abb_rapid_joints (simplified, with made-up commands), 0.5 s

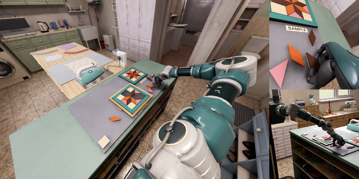R joints 45 104 -77 89 70 -29 49, 367 -662 37, -1 0 -100, 75 -66 -1, 17, tips 18 24 107, 17 67 108, 6 44 64, -10 41 57, -21 41 52. Torso joints 730. Base. Head -48 44. Camera 106 -69 575, 48 -53 -70, -75 -66 0
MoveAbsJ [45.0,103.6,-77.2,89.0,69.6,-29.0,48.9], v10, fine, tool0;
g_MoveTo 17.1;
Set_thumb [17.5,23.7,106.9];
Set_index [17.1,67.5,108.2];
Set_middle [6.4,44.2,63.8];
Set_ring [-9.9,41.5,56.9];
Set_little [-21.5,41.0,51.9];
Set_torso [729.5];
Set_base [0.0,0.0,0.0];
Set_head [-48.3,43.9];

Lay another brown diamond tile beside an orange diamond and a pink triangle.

MoveAbsJ [48.8,104.6,-75.6,109.9,49.9,-44.6,74.1], v300, fine, tool0;
g_MoveTo 2.7;
Set_thumb [17.6,28.2,104.1];
Set_index [18.4,59.7,105.2];
Set_middle [6.4,44.6,63.1];
Set_ring [-10.1,42.6,55.8];
Set_little [-21.4,41.7,51.2];
Set_torso [727.8];
Set_base [0.0,-0.2,0.0];
